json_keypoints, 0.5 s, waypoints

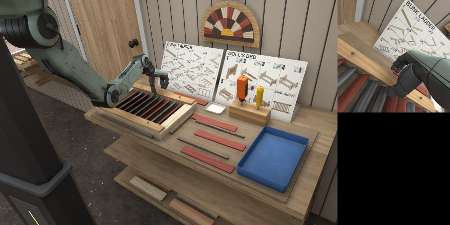R 759 23 906, 0 0 -100, 97 -24 0, 58, tips 19 18 149, 31 95 150, 8 95 150, -13 48 80. Camera -413 -659 1642, 73 40 -56, 41 -91 -12
{"arm": {"points": [758.4, 22.9, 1025.8, 720.9, 32.0, 905.7, 796.3, 13.0, 905.8], "thumb": [19.3, 17.8, 148.7], "index": [30.7, 94.7, 150.1], "middle": [8.1, 94.6, 149.7], "ring": [-13.3, 48.4, 79.5]}}

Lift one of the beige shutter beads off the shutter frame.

{"arm": {"points": [758.9, 22.0, 1012.5, 725.4, 30.4, 892.6, 791.6, 14.3, 892.3], "thumb": [19.4, 23.6, 148.8], "index": [30.7, 88.8, 150.1], "middle": [8.1, 90.9, 149.7], "ring": [-13.2, 47.9, 79.4]}}
